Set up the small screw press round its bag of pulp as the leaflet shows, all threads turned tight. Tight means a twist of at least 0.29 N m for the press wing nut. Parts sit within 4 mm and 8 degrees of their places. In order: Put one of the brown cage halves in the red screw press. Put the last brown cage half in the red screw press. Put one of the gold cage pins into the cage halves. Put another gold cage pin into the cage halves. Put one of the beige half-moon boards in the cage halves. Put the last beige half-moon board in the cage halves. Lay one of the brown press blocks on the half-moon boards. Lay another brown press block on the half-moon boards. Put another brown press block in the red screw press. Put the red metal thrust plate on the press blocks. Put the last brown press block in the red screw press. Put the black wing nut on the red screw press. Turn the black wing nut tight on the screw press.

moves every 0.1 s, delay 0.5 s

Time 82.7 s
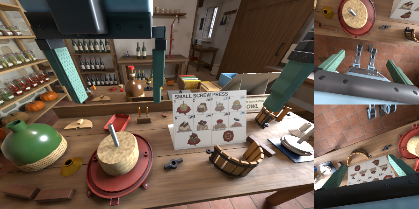C535 R561532283499600500400499500110e619496234 L486529285500600500600500499110e415504276

hold
R500497500 L500497500e501502503
R500490499e499490496 L500490499e504502508
R500482499501500500500e498481494 L500482498501500500500e506497509
R500476499e497475493 L500476498e507491506
R500473499e496474494 L500473499e507486503
R500474499e497475495 L500475500e504483500
R500477499e498475495 L500477500500500500500e502480497
R500479500501500500500e498475494 L500479499e500478495
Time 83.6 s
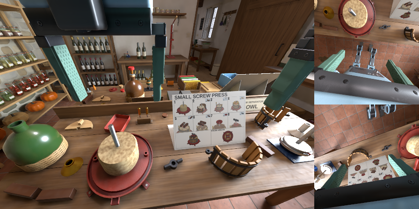C535 R561531283499600501400499500110e618495233 L486528285500600501600500499110e416507279

R500480500e497475494 L500480499e500479495
R501482500500500500500e497476495 L500482501e500481495
R500486502499500500500e497477497 L500486502e500483496
R500494503e498481500 L500494503499500500500e498488497
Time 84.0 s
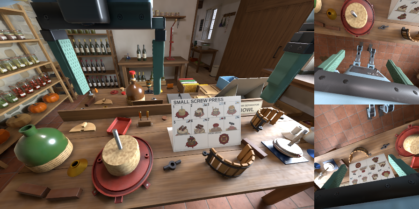C535 R561530287499600501400499500110e617494235 L486527289500600501600500499110e418510283

R500501503499500500500 L500501503
hold
hold
hold
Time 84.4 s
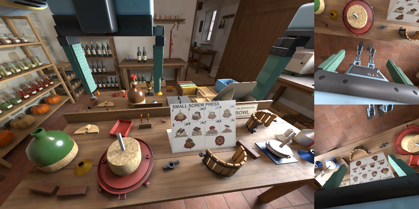C535 R562533292499600501400499500110e615494239 L486529294500600501600500499110e418513287

L500498499
hold
R501498500
R503497499500502501500
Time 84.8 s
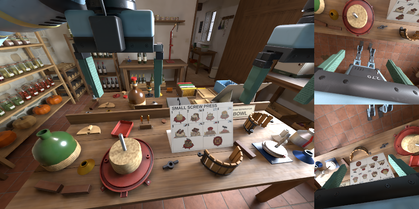C535 R562537295499600500400499500110e615495241 L486533297500600500600500499110e418515288

R504496498500503502500
R506495497501504503500e504500491
R508493496501505503500
R509491494501506504500
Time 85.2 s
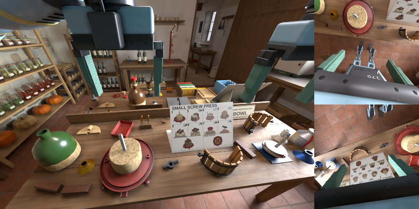C535 R562536295499600500400499500110e615495241 L486533297500600500600500499110e418514288

R510491494500507506500e509505486
R512489493501508507500e510505483
R513488492501508508500e511506482
R514487490501509509500e513508481
